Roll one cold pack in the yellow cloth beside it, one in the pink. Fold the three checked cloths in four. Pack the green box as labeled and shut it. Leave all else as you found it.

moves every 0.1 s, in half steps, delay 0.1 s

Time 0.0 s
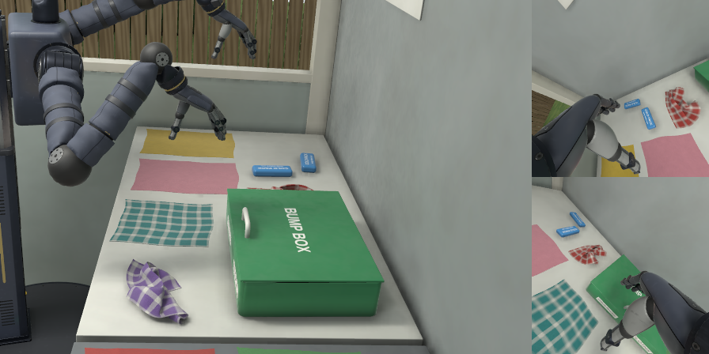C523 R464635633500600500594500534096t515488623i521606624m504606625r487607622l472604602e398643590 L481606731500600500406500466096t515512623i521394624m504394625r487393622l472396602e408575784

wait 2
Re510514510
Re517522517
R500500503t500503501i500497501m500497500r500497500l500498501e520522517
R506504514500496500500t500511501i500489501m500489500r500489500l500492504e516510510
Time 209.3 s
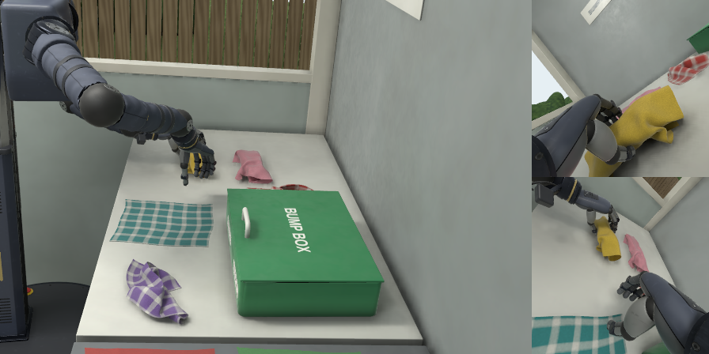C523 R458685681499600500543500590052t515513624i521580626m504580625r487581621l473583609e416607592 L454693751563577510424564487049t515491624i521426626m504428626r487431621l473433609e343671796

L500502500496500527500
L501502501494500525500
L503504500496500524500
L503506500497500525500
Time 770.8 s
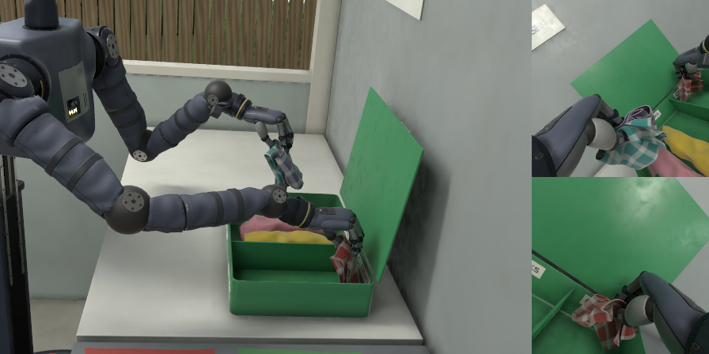C523 R559674574550586504586449507000t515536625i523551626m504551627r487547621l472549609e442640534 L519646647548587487416550523003t516467626i522448626m503449626r487451622l472451610e423667691

R500498500500500500500
hold
hold
hold
hold
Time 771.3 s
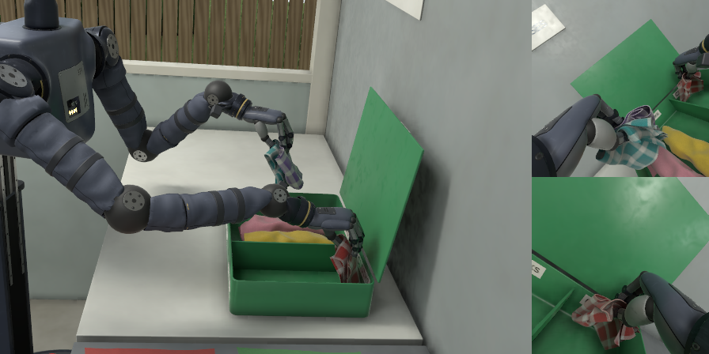C523 R559674574550586504586450507000t515536625i523551626m504551627r487547621l472549609e442640534 L519646647548587487416550523003t516467626i522448626m503449626r487451622l472451610e423667691

hold
hold
hold
hold
hold
hold
hold
hold
hold
R500500500
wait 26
R496502499
R490504499
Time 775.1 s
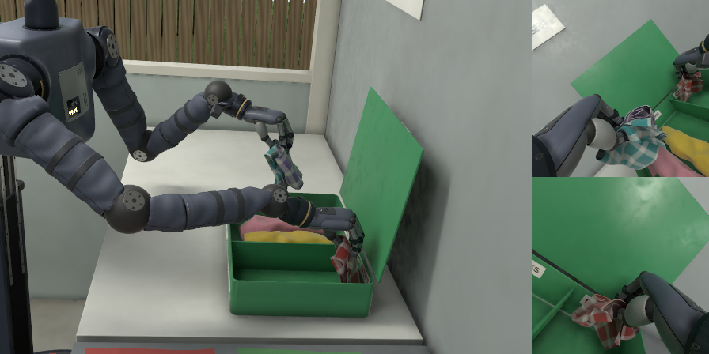C523 R559674574550586504586450507000t515536625i523551626m504551627r487547621l472549609e442640534 L519646647548587487416550523003t516467626i522448626m503449626r487451622l472451610e423667691

R484508499
R479510499
R475514497
R475516497
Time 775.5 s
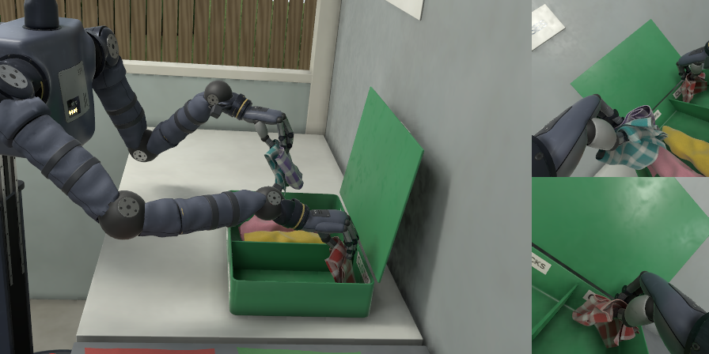C523 R555676574550586504586450507000t515536625i523551626m504551627r487547621l472549609e440642532 L519646647548587487416550523003t516467626i522448626m503449626r487451622l472451610e423667691

R475514497500500503500
R475514497
R475516497e484510484
R475518500
